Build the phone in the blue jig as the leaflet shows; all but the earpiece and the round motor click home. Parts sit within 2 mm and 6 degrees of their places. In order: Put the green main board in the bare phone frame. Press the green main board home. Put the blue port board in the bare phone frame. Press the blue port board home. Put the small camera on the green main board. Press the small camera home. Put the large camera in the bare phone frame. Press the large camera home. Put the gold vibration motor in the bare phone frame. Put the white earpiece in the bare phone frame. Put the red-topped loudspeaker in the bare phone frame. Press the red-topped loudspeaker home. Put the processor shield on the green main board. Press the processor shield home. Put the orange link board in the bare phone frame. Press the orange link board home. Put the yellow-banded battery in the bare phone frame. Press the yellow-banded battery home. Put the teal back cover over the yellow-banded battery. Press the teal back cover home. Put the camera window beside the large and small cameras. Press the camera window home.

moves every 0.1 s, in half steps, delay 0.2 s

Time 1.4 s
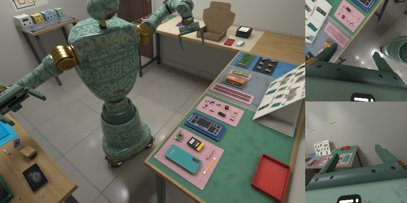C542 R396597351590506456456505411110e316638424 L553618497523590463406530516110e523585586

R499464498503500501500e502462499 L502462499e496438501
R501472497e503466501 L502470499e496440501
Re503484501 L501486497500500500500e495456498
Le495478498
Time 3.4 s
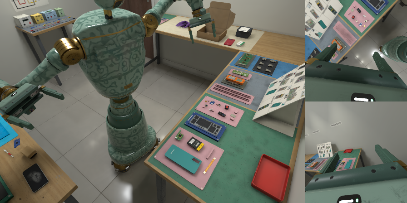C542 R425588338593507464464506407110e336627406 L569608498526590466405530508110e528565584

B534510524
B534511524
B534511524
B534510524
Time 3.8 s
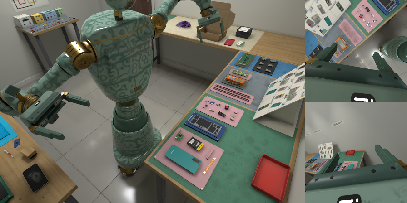C542 R449588330595507471470506405110e356627391 L581608499528590468405530501110e534565582

B533510523
B531509521
B529509520
B526508519
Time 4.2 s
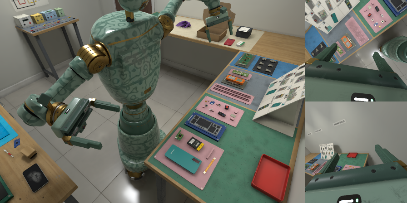C542 R474588323597507478477506403110e377627378 L594608502530590470405530494110e541565581

B523507516
B520506514
B516505511
B512503509
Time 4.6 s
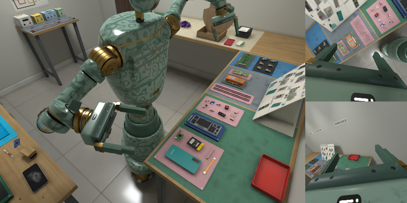C542 R493588320598507483482506402110e393627369 L603608504532590471405530489110e546565581

B508502506
B504501503
hold
hold
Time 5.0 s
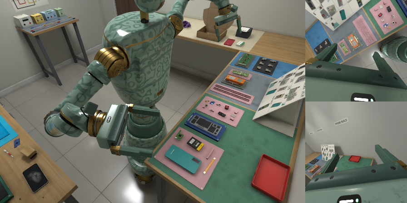C542 R501588319599507485485506401110e402627365 L607608506532590472405530487110e549565581

hold
L499500496498502501500
L497502486494506502500
L493504471488510502500e508508499
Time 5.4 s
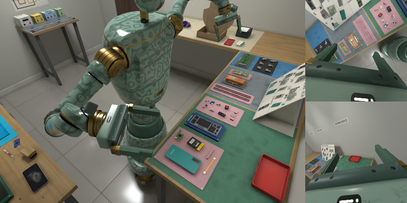C542 R501588319599507485485506401110e402627364 L606608506532590472405530487110e549565581

L490506457482514505500e512508498
L485506444477518507500e517514500
L482502430469520508500e522520500
L478496419460522509500e523524500
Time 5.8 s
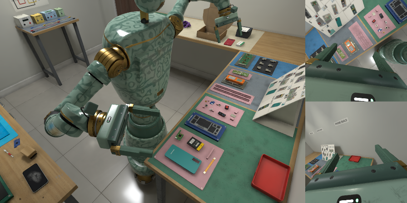C542 R501588319599507485485506401110e402627364 L605609498527588461404526492110e551567581

L472488410454522509500e526528496
L472476404448520509500e530532495
L474466403444516511500e534536493
L479456405439512515500e537538490
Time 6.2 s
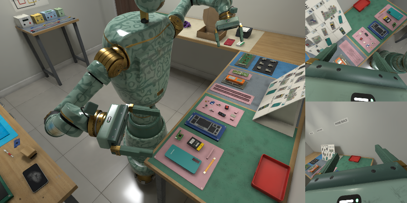C542 R501588319599507485485506401110e402627364 L599608480513573433402518501110e556572580

L487446411435506516500e539538485
L499440419436496518500e540542482
L513440429438486522500e542546480
L528450440443478526500e542546475
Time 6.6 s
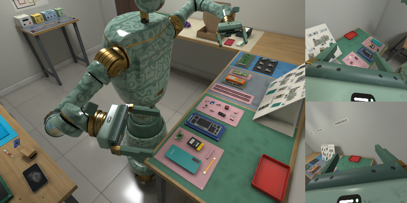C542 R501588319599507485485506401110e402627364 L595598460501537407400508502110e564580578

L545466449449472530500e542546471
L557490459460466535500
L564516467474458538500
L562544472485456538500
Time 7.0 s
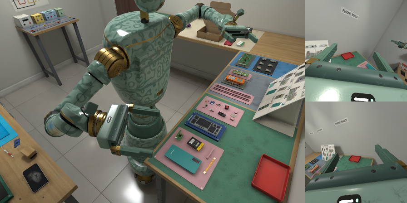C542 R501588319599507485485506401110e402627364 L603589448514500401402485486110e573589572

L555574477500456539500
L542600482513458540500
L524616489525464538500
L502628495535470536500
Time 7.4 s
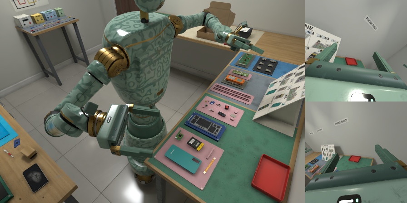C542 R501588319599507485485506401110e402627364 L615601441544502410419457459110e582599564

L482634498544478532500
L467628504549486528500
L455618511552492525500
L447608518553498521500
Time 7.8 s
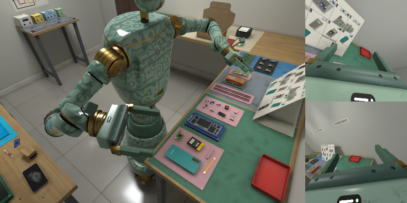C542 R501588319599507485485506401110e402627364 L615628440556537426441455433110e588607554

L442594522551504517500
L443578526548510514500
L450560526544512509500
L455548523539512507500
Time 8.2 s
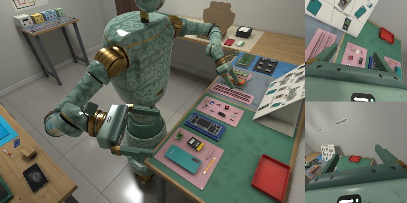C542 R501588319599507485485506401110e402627364 L602653445547572449445479419110e593613543

L461538521533512507500
L468528518526510505500
L477518513519508504500
L486512508511506502500e501510491
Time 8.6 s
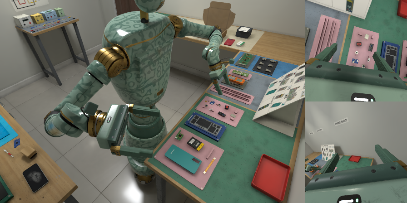C542 R501588319599507485485506401110e402627364 L594661449541584463439495421110e594615539

L493504505
hold
L500498500500500500500
hold
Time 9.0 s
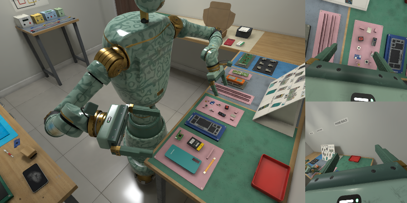C542 R501588319599507485485506401110e402627364 L592663451539586468436500423110e594616536

hold
R501498502
R507496506500498496500
R515490511501494491500
R523482517501492485500e509506495
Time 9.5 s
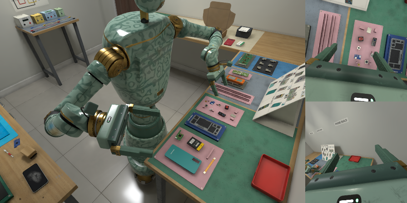C542 R501588319599507485485506401110e402627364 L592663450539587468436500423110e594616536

R531474525502490478500e512506493
R536468531505488473500e519514493
R540464532509486467500e524514489
R543458533512486463500e527514487
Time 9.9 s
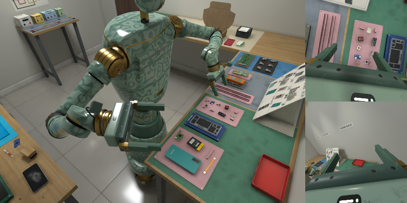C542 R506585322599496491491508401110e404628363 L592663450539587468436500423110e594616536

R543456529517488461500e533514485
R544456526523490459500e537516484
R546460519530494461500e542516482
R549470511537496467500e544514481
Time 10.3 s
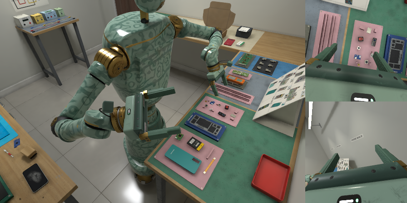C542 R515576329596471499504518402110e410631360 L592663450539586468436500423110e594616536

R555486505541498474500e549510481
R564508499547502484500
R577532499551504498500
R586558508551506510500e553498476
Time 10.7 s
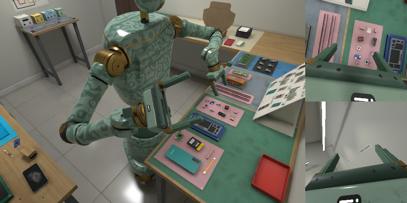C542 R526570332585449491515540410110e420633356 L592663450539587468436500423110e594616536

R591584519549506526500e553498477
R591610536544502541500e552490478
R583630554536500555500e547482478
R568646571527496565500e547478478
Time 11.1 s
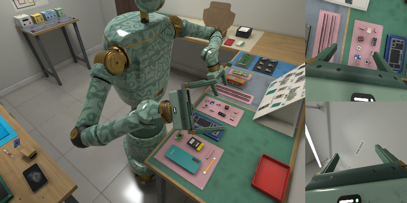C542 R545581333587462470508571430110e431634351 L592663450539587468436500423110e594616536

R547652583516492571500e543474479
R523658588507488579500e543470479
R495650588498484580500e540470481
R469642582491482578500e536470482
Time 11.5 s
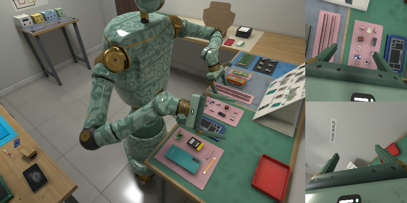C542 R560612348594510468474580446110e442630347 L592663450539587468436500423110e594616536

R452624570485480574500e533470485
R440608557484476570500e529472487
R434590545482476565500e527472487
R433572532481478557500e524476491
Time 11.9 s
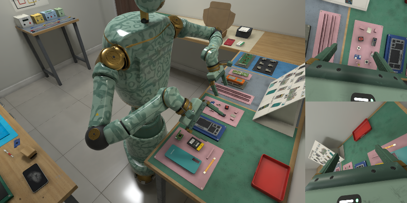C542 R555642365578558476442551436110e449625344 L592663450539587468436500423110e594616536

R438554522484478549500e519478493
R446540514487482539500e515482494
R456528508488486530500e513486495
R469518503491490523500
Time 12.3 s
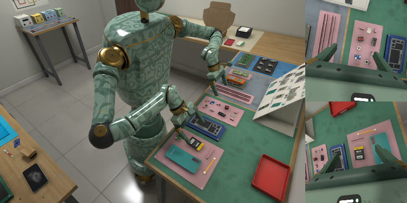C542 R541658372551583478440515421110e454619342 L592663450539587468436500423110e594616536

R484510502496494512500
R494504500
R498500501
hold
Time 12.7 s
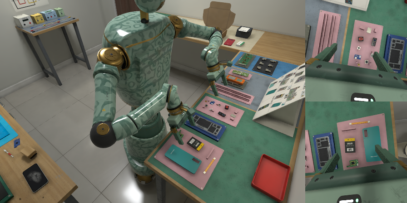C542 R534663373539589475446500416110e456617341 L592663450539587468436500423110e594616536

hold
hold
R495510510500500500460
R491522523500502500460
R489538532500502500460
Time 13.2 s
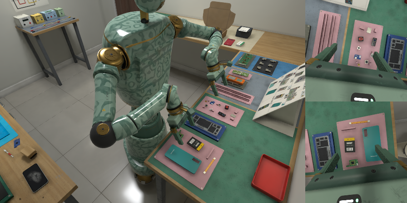C542 R533663373538589475446500416107e456617341 L592663450539587468436500423110e594616536

R488548537
R486556537
R488554535498502501500
R489546528
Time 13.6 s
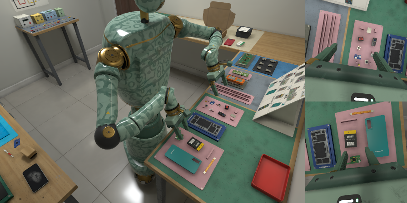C542 R531672380538589475445500416052e458623343 L592663450539587468436500423110e594616536

R493532520
R494516511
R498504505
hold
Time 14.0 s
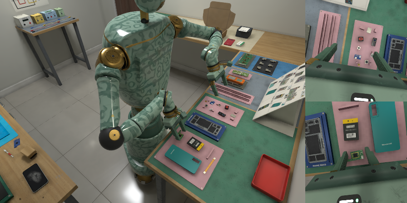C542 R529681386538589474445499417052e459630347 L592663450539587468436500423110e594616536

hold
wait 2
R498506501
R498514501
R500516500
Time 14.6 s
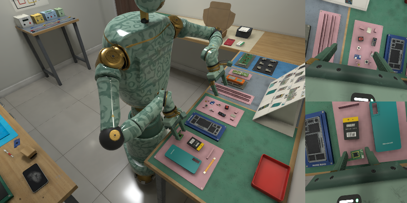C542 R529681386538589474445499417052e459631347 L592663450539587468436500423110e594616536

R500512500
R498508501
R498504501
hold
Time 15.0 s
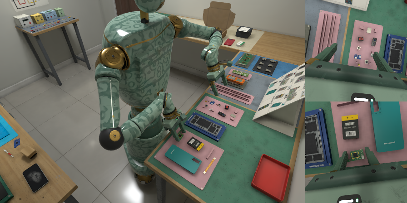C542 R529684386538589474445499417052e458632348 L592663450539587468436500423110e594616536

hold
R500500500502500499486
hold
hold
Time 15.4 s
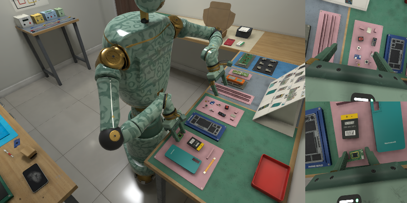C542 R529685386538589474445499417052e458632348 L592663450539587468436500423110e594616536

hold
R501496502
R503484503
R512468504
R538464509
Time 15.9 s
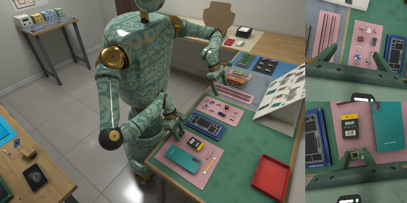C542 R529684386538589475445500417041e458632348 L592663450539587468436500423110e594616536

R563468514498502501500
R584478519501504502500
R597486523500504500500
R601496524500504500500
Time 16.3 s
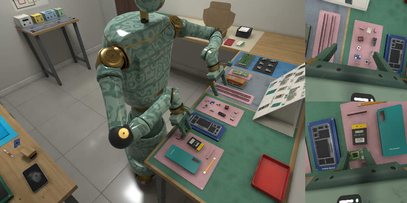C542 R539678388537589474444499417041e467631349 L592663450539587468436500423110e594616536

R599504524500504500500
R590510522
R577512518499502498500
R558514512499504498500
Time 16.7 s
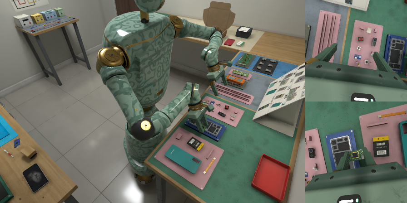C542 R561678393536589473441499419041e487631357 L592663450539587468436500423110e594616536

R540514508
R519508506
hold
R500500500
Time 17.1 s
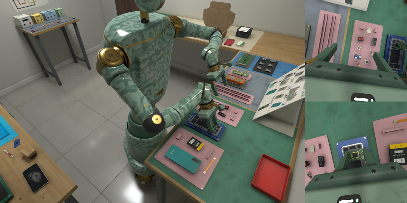C542 R572681396535589472440499420041e497632365 L592663450539587468436500423110e594616536

hold
hold
R498506501
R498512501501502497500
R498514501
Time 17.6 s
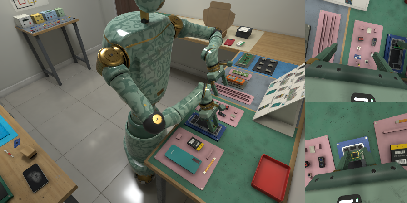C542 R573681396536589472440499420041e497632365 L592663450539587468436500423110e594616536

R500510500
R500506500
R499504503500500500506
R498502501
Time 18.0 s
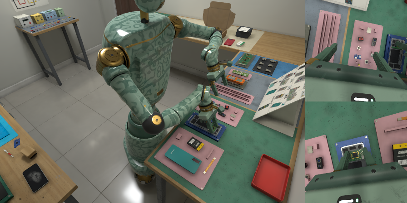C542 R573684396536589472439500421041e496633366 L592663450539587468436500423110e594616536

R498502501
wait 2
R498496501
R498490501
R503488503500498500500
R505494507
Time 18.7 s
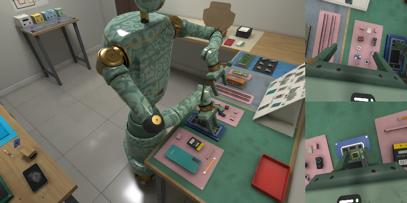C542 R572684396536589472439500421047e496633366 L592663450539587468436500423110e594616536

hold
R501498502
R500498500500500500460
R500498500500500500460
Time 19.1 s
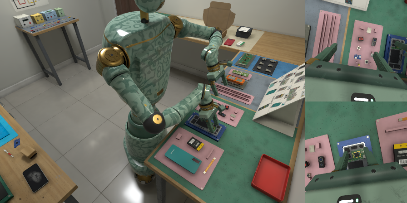C542 R573682397536589472440500420047e497633366 L592663450539587468436500423110e594616536

R498500501500500500464
hold
hold
R500504500
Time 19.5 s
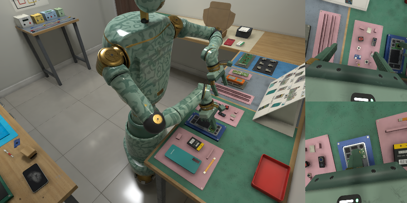C542 R573682397536589472440500420000e497633366 L592663450539587468436500423110e594616536

R500510500
R501516502
R499522503
R498528501
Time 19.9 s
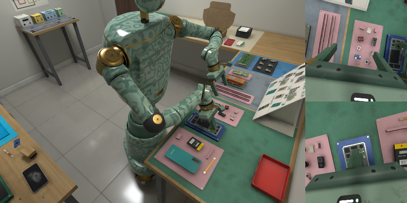C542 R573683397536589472440500420000e497633366 L592663450539587468436500423110e594616536

R498532501
R498534501
hold
hold
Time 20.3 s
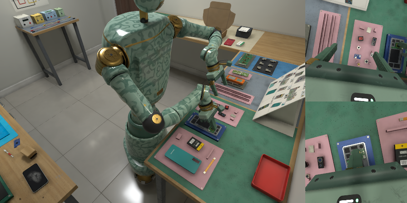C542 R573683397538588471440500420000e497633367 L591663451539586468436500423110e594616536

R498520501
R498508501
R498500501
R499494503
R499492503
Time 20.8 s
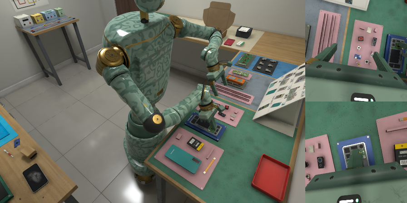C542 R573683397537588471440499420000e497633366 L592663450539587468436500423110e594616536

R500492500500500500540
R499496498500500500540
R500498500500500500540
R498500501500500500513
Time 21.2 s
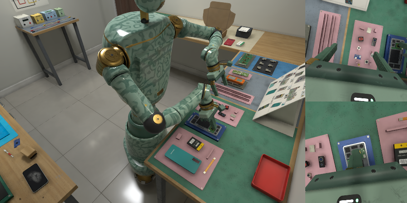C542 R573682397536589472440499420003e497633366 L592663450539586468436500423110e594616536

hold
hold
hold
hold
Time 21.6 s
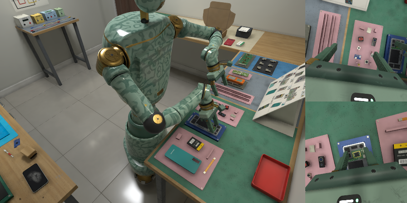C542 R573682397536589472440499420047e497633366 L592663450539587468436500423110e594616536

R500500500500500500460
R500500500500500500460
R500498500500500500465
hold
R502498516500496500500
R504500544500490500500
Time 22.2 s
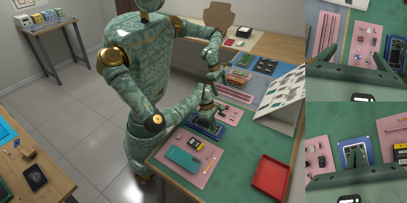C542 R573682397536589472440499420000e497633366 L592663450539587468436500423110e594616536

R503502548500488500500
R502506527
R500510506
R498510501
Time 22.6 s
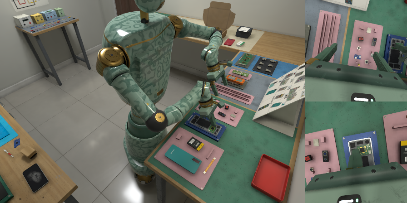C542 R574682404538589474444499417000e500633369 L592663450539587468436500423110e594616536

R500508500500502500500
R500506500500506500500
R502506499500508500500
R503506497500508500500
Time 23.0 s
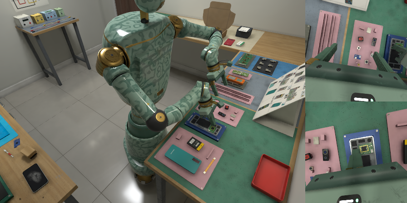C542 R574684404538589474444499417000e500634370 L592663450539586468436500423110e594616536

R503504497500508500500
R501500497
R500494500
R498488501
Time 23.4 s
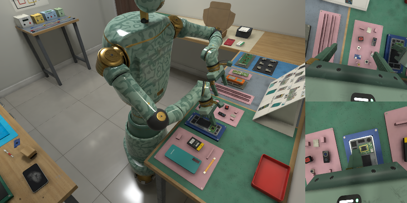C542 R575684404537589472440499420000e501634371 L592663451539587468436500423110e594616536

R498488501
hold
hold
hold
